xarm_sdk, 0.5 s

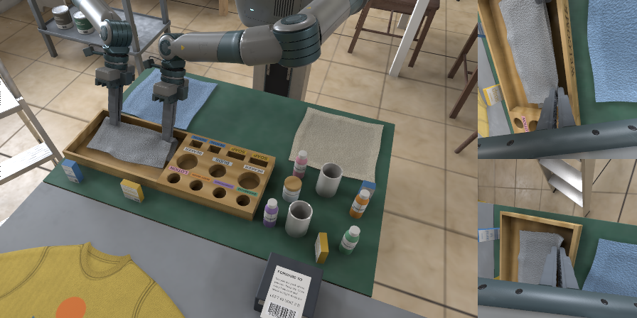R 613 -325 795, 42 2 -91, -91 -3 -42, 5. L 608 -145 796, 42 2 -91, -90 -3 -43, 5. Camera 1239 329 1579, -61 -24 -76, -38 92 2
right.set_servo_cartesian([613.0, -325.3, 795.1, -154.9, 0.2, -87.8])
right.set_gripper_position(30)
left.set_servo_cartesian([607.6, -145.4, 795.9, -154.8, 0.0, -87.9])
left.set_gripper_position(30)

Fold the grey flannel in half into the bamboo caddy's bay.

right.set_servo_cartesian([621.3, -325.9, 813.2, -152.3, -0.2, -88.1])
right.set_gripper_position(31)
left.set_servo_cartesian([616.0, -144.8, 813.0, -152.0, 0.0, -88.0])
left.set_gripper_position(31)
